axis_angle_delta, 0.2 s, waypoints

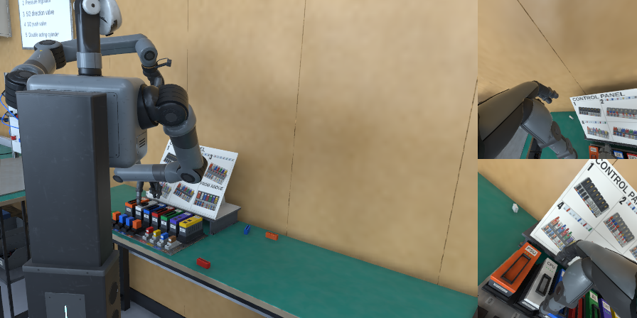R 539 -20 117, 0 -2 -100, 83 -55 1, 84, tips 17 -4 124, 28 95 126, 6 97 124, -13 40 67. L 605 -51 551, 0 0 -100, -100 0 0, 96, tips 17 13 122, 29 -106 123, 6 -107 125, -18 -107 121. Base. Camera -993 -453 694, 97 2 -24, 4 -100 4

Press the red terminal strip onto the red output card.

right position: -2.9 -2.4 0.1; rotation: -0.02 0.10 -0.99 0.5; gripper: 6.8; thumb: 0.0 1.0 0.0; index: -0.1 -0.7 -0.1; middle: 0.0 -1.2 0.0; ring: 0.0 0.0 0.0
left position: 0.0 -0.1 0.0
base: 0.0 0.0 0.0
